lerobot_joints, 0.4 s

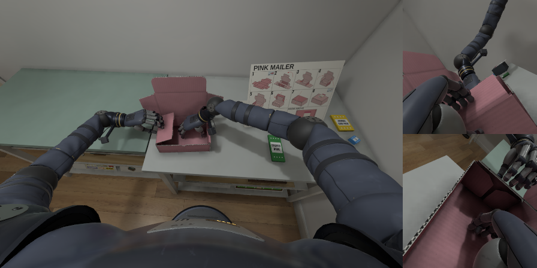R joints 62 11 -90 67 93 -47 -49, 505 72 819, 1 -2 -100, -7 100 -2, 80, tips 15 -1 124, 21 94 125, 4 94 125, -12 95 122, -27 94 107. L joints 26 45 -37 65 140 -78 -105, 487 225 889, 6 -71 -70, -7 69 -72, 46, tips 15 -16 124, 21 -77 126, 4 -78 125, -12 -78 122, -27 -80 109. Torso joints 760. Base. Head 4 58. Camera 116 4 1458, 53 3 -85, 6 -100 0
{"right_j1.pos": 61.6, "right_j2.pos": 11.4, "right_j3.pos": -89.8, "right_j4.pos": 67.0, "right_j5.pos": 92.7, "right_j6.pos": -47.4, "right_j7.pos": -48.7, "right_grip.pos": 83, "right_thumb_x.pos": 15.1, "right_thumb_y.pos": -1.1, "right_thumb_z.pos": 124.4, "right_index_x.pos": 21.3, "right_index_y.pos": 93.9, "right_index_z.pos": 125.3, "right_middle_x.pos": 3.9, "right_middle_y.pos": 94.3, "right_middle_z.pos": 125.3, "right_ring_x.pos": -12.2, "right_ring_y.pos": 94.8, "right_ring_z.pos": 122.0, "right_little_x.pos": -27.3, "right_little_y.pos": 94.3, "right_little_z.pos": 107.3, "left_j1.pos": 26.3, "left_j2.pos": 45.0, "left_j3.pos": -37.0, "left_j4.pos": 65.2, "left_j5.pos": 140.0, "left_j6.pos": -77.9, "left_j7.pos": -105.4, "left_grip.pos": 48, "left_thumb_x.pos": 15.1, "left_thumb_y.pos": -16.3, "left_thumb_z.pos": 124.5, "left_index_x.pos": 21.1, "left_index_y.pos": -77.2, "left_index_z.pos": 125.6, "left_middle_x.pos": 3.9, "left_middle_y.pos": -77.6, "left_middle_z.pos": 125.2, "left_ring_x.pos": -12.5, "left_ring_y.pos": -77.7, "left_ring_z.pos": 121.8, "left_little_x.pos": -27.2, "left_little_y.pos": -80.3, "left_little_z.pos": 109.4, "t1.pos": 760.5, "forward.pos": 0.0, "left.pos": 0.0, "turn_left.pos": 0.0, "pan.pos": 3.6, "tilt.pos": 57.9}

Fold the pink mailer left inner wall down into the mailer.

{"right_j1.pos": 61.5, "right_j2.pos": 10.0, "right_j3.pos": -90.8, "right_j4.pos": 64.7, "right_j5.pos": 92.2, "right_j6.pos": -48.1, "right_j7.pos": -48.5, "right_grip.pos": 88, "right_thumb_x.pos": 14.6, "right_thumb_y.pos": -1.0, "right_thumb_z.pos": 124.3, "right_index_x.pos": 21.0, "right_index_y.pos": 94.4, "right_index_z.pos": 125.3, "right_middle_x.pos": 2.9, "right_middle_y.pos": 102.8, "right_middle_z.pos": 127.0, "right_ring_x.pos": -12.1, "right_ring_y.pos": 94.5, "right_ring_z.pos": 121.8, "right_little_x.pos": -27.8, "right_little_y.pos": 95.8, "right_little_z.pos": 106.4, "left_j1.pos": 29.0, "left_j2.pos": 49.1, "left_j3.pos": -42.9, "left_j4.pos": 75.5, "left_j5.pos": 130.3, "left_j6.pos": -64.9, "left_j7.pos": -98.0, "left_grip.pos": 49, "left_thumb_x.pos": 15.0, "left_thumb_y.pos": -16.4, "left_thumb_z.pos": 124.6, "left_index_x.pos": 21.1, "left_index_y.pos": -77.4, "left_index_z.pos": 125.7, "left_middle_x.pos": 3.8, "left_middle_y.pos": -79.2, "left_middle_z.pos": 125.9, "left_ring_x.pos": -12.5, "left_ring_y.pos": -77.5, "left_ring_z.pos": 121.8, "left_little_x.pos": -27.3, "left_little_y.pos": -80.1, "left_little_z.pos": 109.5, "t1.pos": 760.5, "forward.pos": 0.0, "left.pos": 0.0, "turn_left.pos": 0.0, "pan.pos": 3.5, "tilt.pos": 57.8}
